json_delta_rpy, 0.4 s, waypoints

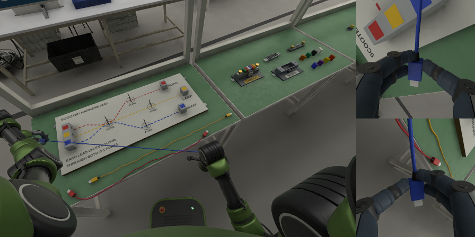R 372 -143 134, 60 -7 -80, 79 -9 60, 11, tips 0 -15 144, 12 10 146, -12 16 146. L 485 715 135, 37 -5 -93, -92 16 -37, 11, tips 0 16 145, 12 -9 147, -12 -15 147. Base. Camera 102 -1 901, 54 -3 -84, -5 -100 0

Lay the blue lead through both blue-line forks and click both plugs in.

{"right": {"position": {"x": 0.6, "y": -0.7, "z": -0.8}, "rotation": {"roll": -0.1, "pitch": 0.0, "yaw": 0.1}, "grip": 0.00, "thumb": {"thumb_x": 0.0, "thumb_y": 18.9, "thumb_z": -9.2}, "index": {"index_x": 0.0, "index_y": -15.8, "index_z": -7.7}, "middle": {"middle_x": 0.0, "middle_y": -16.0, "middle_z": -6.2}}, "left": {"position": {"x": -1.5, "y": 1.4, "z": 0.8}, "rotation": {"roll": 0.2, "pitch": -0.1, "yaw": 0.3}, "grip": 0.00, "thumb": {"thumb_x": 0.0, "thumb_y": -20.2, "thumb_z": -9.3}, "index": {"index_x": 0.0, "index_y": 17.9, "index_z": -8.4}, "middle": {"middle_x": 0.0, "middle_y": 17.4, "middle_z": -6.8}}, "base": {"forward": 1.6, "left": 0.0, "turn_left": 0.0}}
